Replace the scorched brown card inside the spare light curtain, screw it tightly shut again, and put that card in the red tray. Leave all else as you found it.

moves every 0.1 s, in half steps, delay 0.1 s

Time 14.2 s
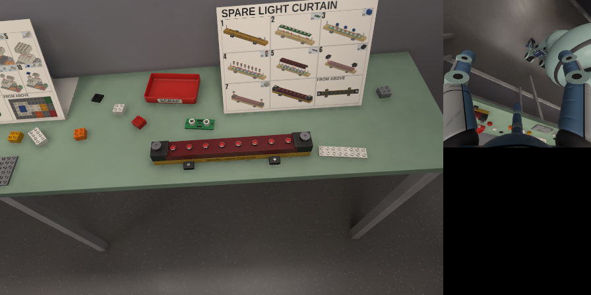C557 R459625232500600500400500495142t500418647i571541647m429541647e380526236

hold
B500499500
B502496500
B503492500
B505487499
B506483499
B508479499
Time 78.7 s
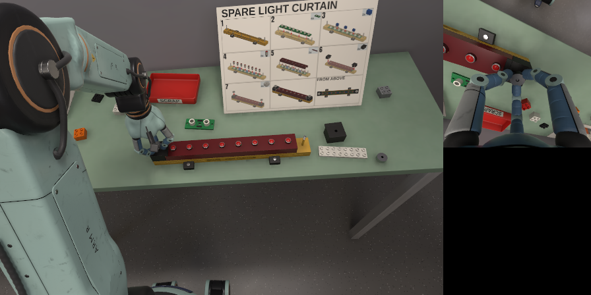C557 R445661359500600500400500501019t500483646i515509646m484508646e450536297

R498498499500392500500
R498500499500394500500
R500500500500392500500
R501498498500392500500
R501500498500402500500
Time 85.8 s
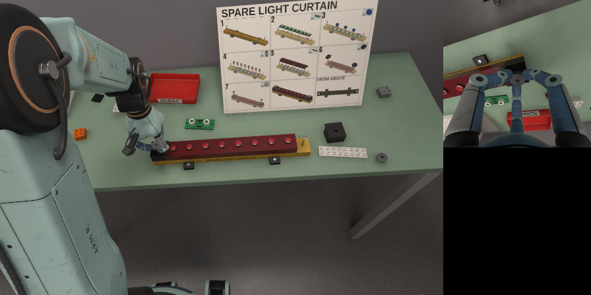C557 R445661359500600500421500561020t500483646i515510646m484508646e450536297

R498500499502390501500t500516492i480486487m522494488
R498500499500392500500
R498500499500390500500
R498500499500392500500
R498498499500392500500
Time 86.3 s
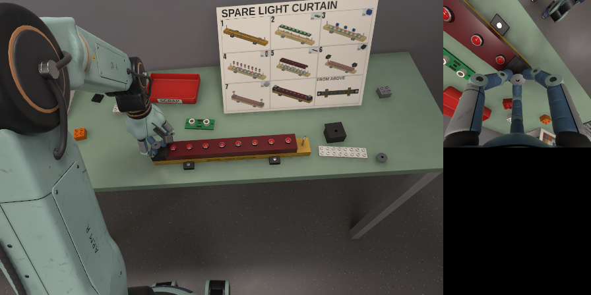C557 R445661359499600500408500462020t500483646i516510646m485509646e450536297

R498498499500392500500
R499500497500392500500
R501500498500398500500
R501498498500436500500
hold
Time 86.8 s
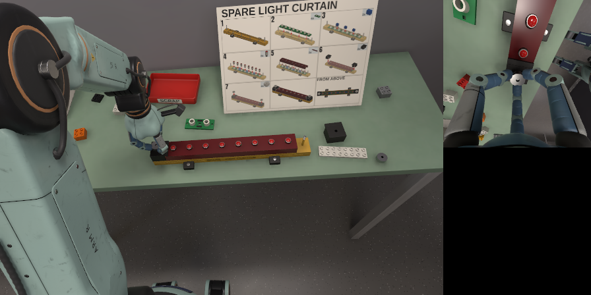C557 R445660360500600500479500402020t500483646i516509646m485509646e450536298

R501500498500498500500
hold
Rt500513494i484490491m516494492
R501500498500502500500t500504498i494497498m506498498
R501500498500506500500t500499500i501500500m499501500
R501500498500510500500t500497500i503501500m498502500
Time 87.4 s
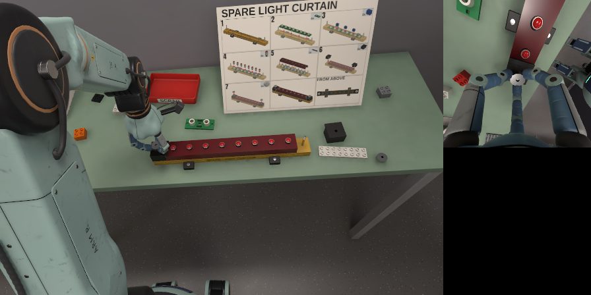C557 R445660359500600500482500402021t500482646i516510647m484509646e450536297

R500500500500518500500t500496500i503502500m497502500
R500500500500536500500
R500500500500558500500i502501500
R500500500500582500500t500499500m499501500
R500500500500600500500t500499500m499501500
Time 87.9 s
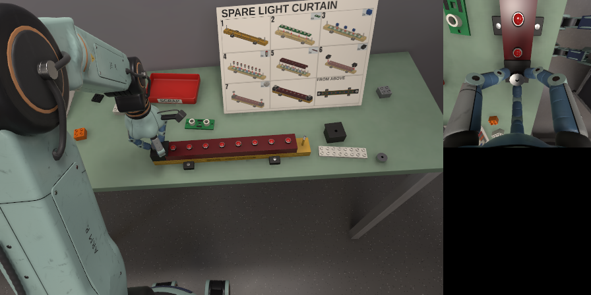C557 R445660359500600500447500415029t500477646i520512647m481511646e450536297

R500500500500608500500i501501500
R500500500500608500500t500499500m499500500
R500500500500610500500
R500500500500610500500
R500500500500608500500
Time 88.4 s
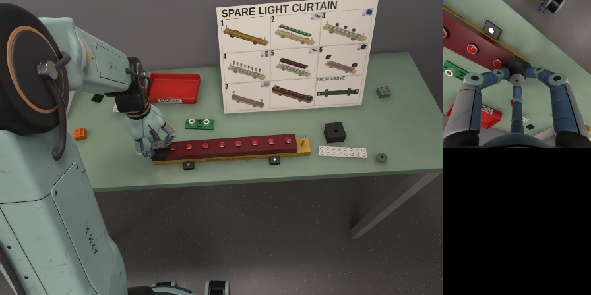C557 R445660359500600500400500502032t500476646i521512647m479512646e450536297

R500500500499608502500
R500500500499608502500
R500500500500610500500
R500500500500608500500
R499500502500610500500
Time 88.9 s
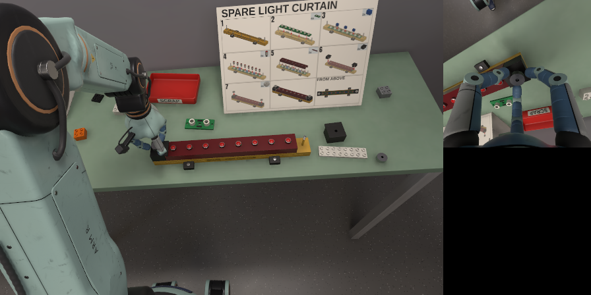C557 R445660359500600500450500587032t500476646i521512647m479512646e450536297

R499500502498610499500
R500500500498608499500
R500500500500608500500
R500500500500610500500
R500500500500608500500
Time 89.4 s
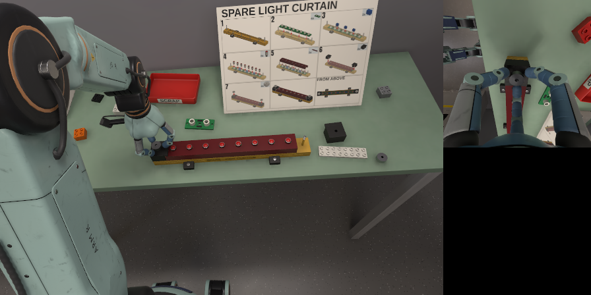C557 R445660359500600500551500586032t500476646i521512647m479512646e450536298

R500500500500608500500
R500500500500608500500
R500500500501608498500
R500500500501610498500
R500500500500608500500
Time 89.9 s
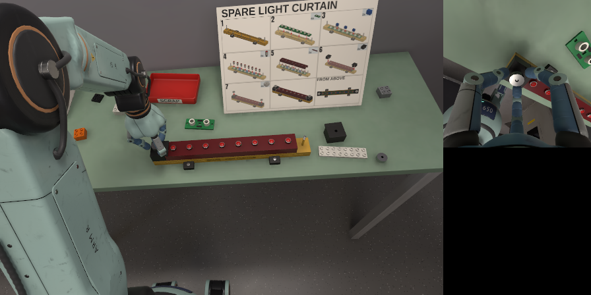C557 R445660359500600500600500500032t500476646i521512647m479512646e450536298

R501500498500608500500
R501500498500608500500
R500498500500610500500
R500500500500600500500
R500500500501564498500
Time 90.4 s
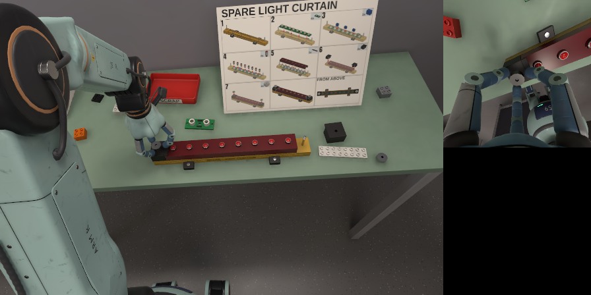C557 R445660359499600500551500414032t500476646i521512647m479512646e450536297

hold
R500500500500502500500
hold
hold
R500500500500498500500t500504500i496497500m504498500
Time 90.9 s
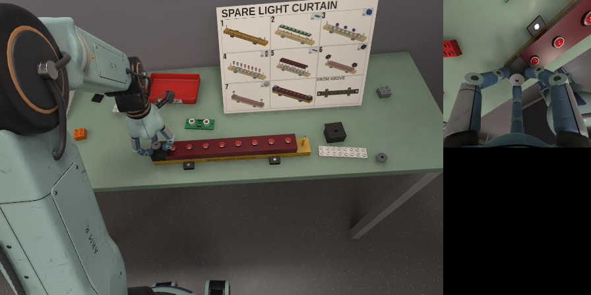C557 R445660359500600500534500406032t500476646i521512647m479512646e450536297

R500500500500496500500
R500500500500494500500t500504500i496497500m504498500
R500500500500494500500t500504500i496497500m504498500
R500500500500490500500t500504500i499500500m501500500
R500500500500482500500t500505498i492496496m507496496
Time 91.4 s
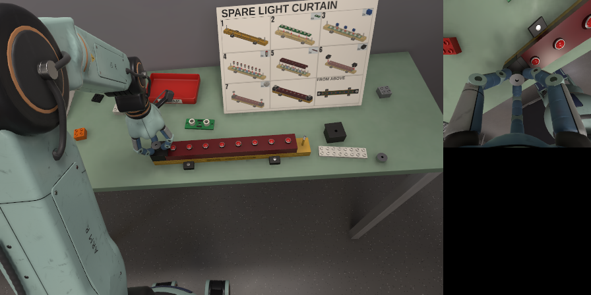C557 R445660359500600500538500408023t500481647i517510647m483510647e450536297

R500500500500464500500t500511494i484491491m516491491
R500500500500442500500t500516491i479487486m522488486
R498500499500418500500i480488487m521488487
R498498499500400500500
R500498500500394500500t500514493i480489488
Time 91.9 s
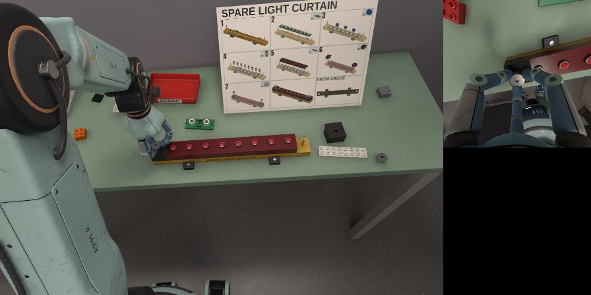C557 R445661359500600500580500441020t500482645i515509646m484509646e450536297

R500498500500390500500
R500498500500390500500
R500498500500390500500
R501498498499390502500
R501498498499392502500
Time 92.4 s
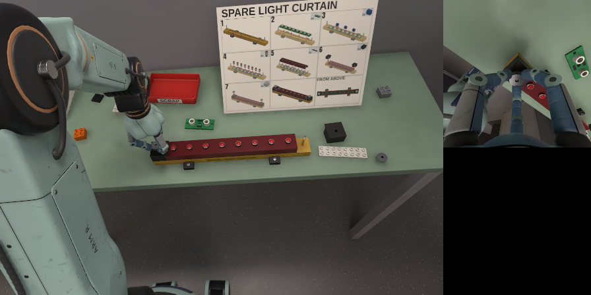C557 R445660359500600500592500539020t500482646i515509646m484509646e450536297

R500498500500390500500
R500498500500390500500
R501498498500388500500
R500498500500392500500
R502498501500392500500
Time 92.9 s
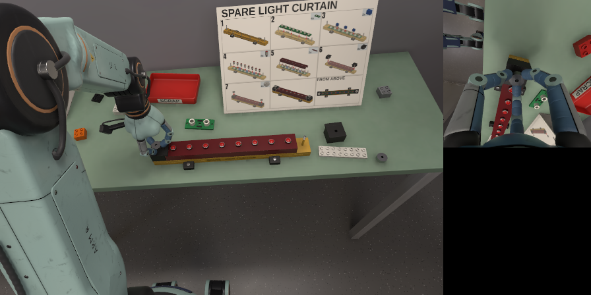C557 R445660359500600500512500599020t500482646i515509646m484509646e450536297

R502498501500390500500
R502498501500392500500
R502498501500390500500
R502498501500390500500m521490488
R502498501500390500500
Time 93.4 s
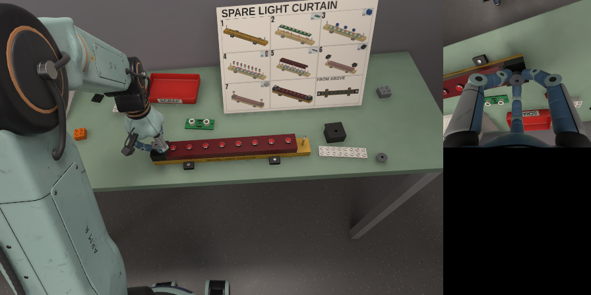C557 R445660359500600500421500561020t500482646i515508646m484509646e450536297

R502498501500390500500
R499498502502390501500
R499498502500390500500
R499498502500392500500
R499498502500392500500
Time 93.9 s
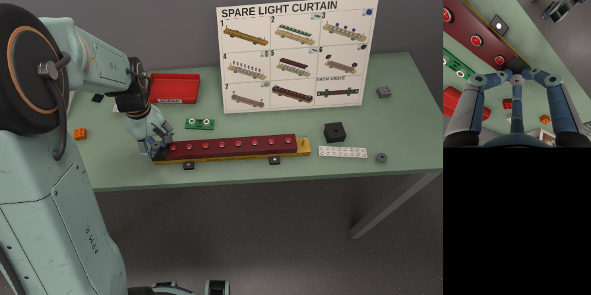C557 R445660359500600500408500462020t500482646i515508646m484509646e450536297

R499498502500392500500
R499498502500390500500
R499498502500398500500
R500498500502440501500
R500498500502478501500i480491489m520488488
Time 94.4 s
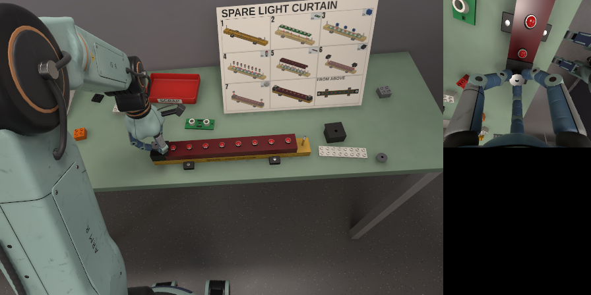C557 R445660359500600500479500402020t500482646i515508646m484509646e450536297

hold
hold
R497498501500504500500t500511495i485492492m516491492
R497498501500506500500t500504499i495497498m506497498
R500498500500510500500t500499500i501500500m499500500
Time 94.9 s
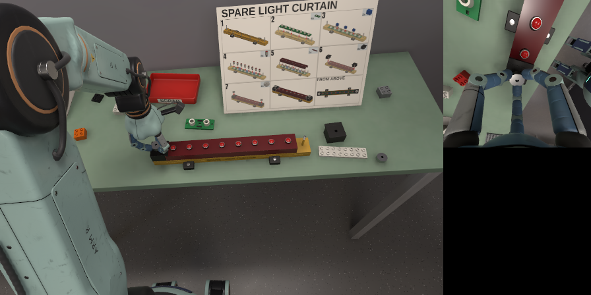C557 R445660359500600500481500402020t500482646i516509646m484509646e450536297

R500500500500518500500t500497500i502502500m497501500
R500500500500536500500t500497499i502502499m497501499
R500500500500558500500
R500500500500582500500t500499500
R498500499500600500500m499500500
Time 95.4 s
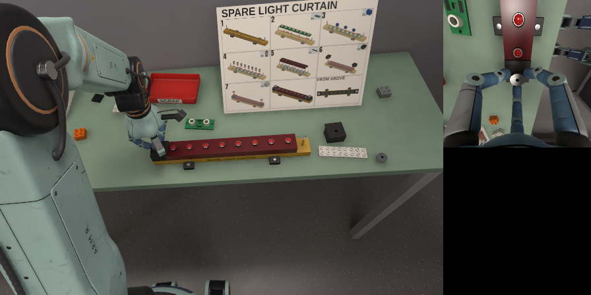C557 R445660359500600501447500415027t500478645i519511646m481511646e450536297

R498500499500608500500t500499501i502501501m499501501
R500500500499610502500t500498501m499501501
R500500500499608502500
R500500500498608499500
R500500500498610499500t500499500m499500500
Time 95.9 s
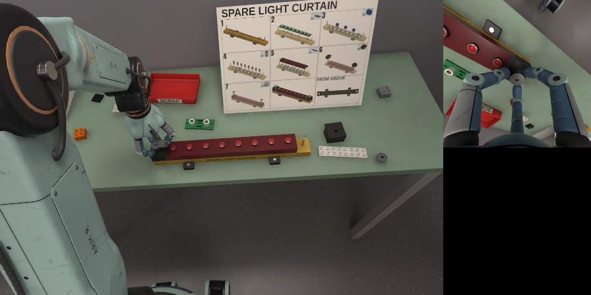C557 R445660359500600500400500501031t500477646i520512647m480512646e450536297

R500500500500608500500
R500500500500608500500
R500500500500610500500
R500500500500610500500
R500500500500608500500
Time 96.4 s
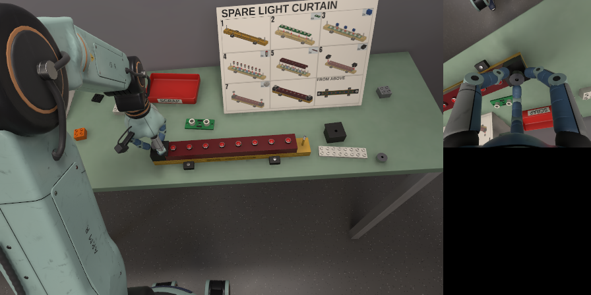C557 R445660359500600500451500587032t500476646i520512647m479512647e450536297

R500500500500608500500
R500500500500608500500
R500500500500608500500
R500500500500610500500
R500500500500610500500
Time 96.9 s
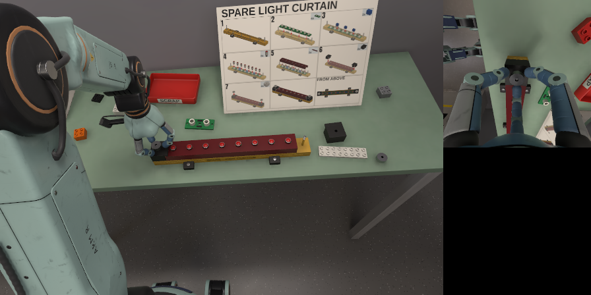C557 R445660359500600500551500586032t500476646i520512647m479512647e450536297

R500500500500608500500
R500500500500608500500
R500500500500608500500
R500500500500608500500
R500500500500610500500
